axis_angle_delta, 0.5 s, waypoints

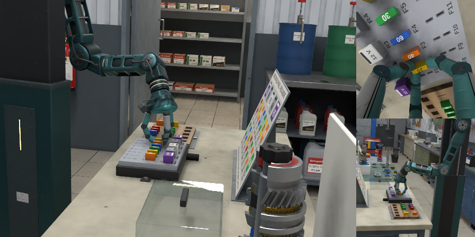R -8 -414 64, 1 -6 -100, 73 68 -3, 17, tips 0 -11 152, 24 14 151, -9 5 152. Base. Camera -1278 -896 480, 92 31 -25, 33 -94 5

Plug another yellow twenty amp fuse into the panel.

position: 0.0 0.1 0.0; rotation: -0.66 -0.73 -0.17 0.2; gripper: 3.0; thumb: 0.0 -0.5 0.0; index: 0.8 0.5 0.0; middle: -0.6 0.4 0.0
base: 0.0 0.0 0.0
